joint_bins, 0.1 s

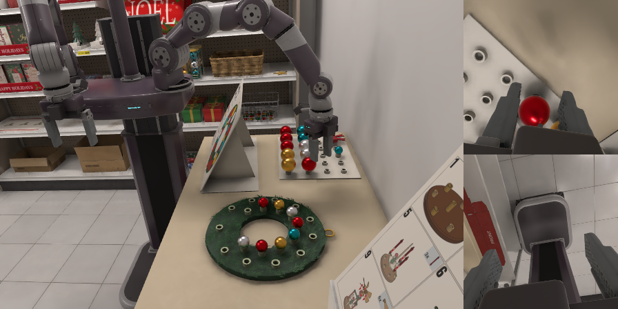R joints -29 9 28 109 0 35 29, 349 -28 262, 0 0 -100, 0 -100 0, 94. L joints 76 53 20 71 1 33 -43, 176 657 103, 2 3 -100, 55 -83 -2, 44. Torso joints 820. Base. Camera 1136 501 616, -88 -12 -46, -9 99 -8

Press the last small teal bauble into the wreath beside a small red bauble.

128 128 128 128 128 128 128 255 136 133 125 121 128 133 105 118 128 128 128 128
